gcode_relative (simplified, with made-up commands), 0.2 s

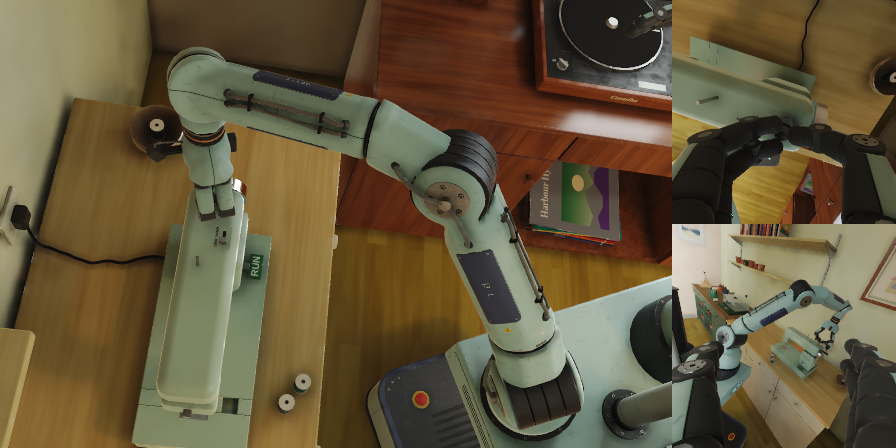R 405 -67 592, -31 92 -21, 91 36 19, 152, tips 0 -92 177, 15 90 178, -15 90 178. L 510 624 310, -12 -1 -99, 99 -4 -12, 4, tips 0 16 158, 15 -11 160, -15 -12 160. Camera -8 758 1429, 34 -26 -91, -32 -94 15

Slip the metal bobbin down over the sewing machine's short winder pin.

T2 G91 G1 X-0.5 Y0.5 Z-4.7 A0.0 B0.0 C0.0 S0.0
